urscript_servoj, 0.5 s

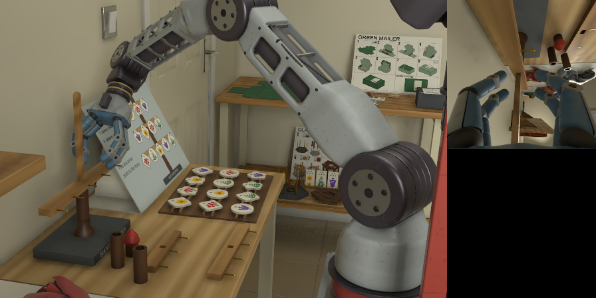R joints 29 48 70 39 83 142, 917 -169 192, 8 66 -74, -100 7 -5, 47, tips 18 -32 147, 18 31 147, -18 31 147, -18 -31 146. Torso joints 385. Base. Camera 315 976 614, 25 -92 -30, -96 -27 2
servoj([0.5053, 0.8347, 1.2248, 0.6737, 1.4413, 2.4722])
rq_move(160)
set_thumb([0.018, -0.032, 0.147])
set_index([0.018, 0.031, 0.147])
set_middle([-0.018, 0.031, 0.147])
set_ring([-0.018, -0.031, 0.146])
set_torso([0.385])
set_base([0.000, 0.000, 0.0000])

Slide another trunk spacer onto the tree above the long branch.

servoj([0.4846, 0.5612, 1.7230, 0.6396, 1.1259, 2.4753])
rq_move(159)
set_middle([-0.018, 0.032, 0.147])
set_ring([-0.018, -0.032, 0.146])
set_base([0.000, 0.000, 0.0001])
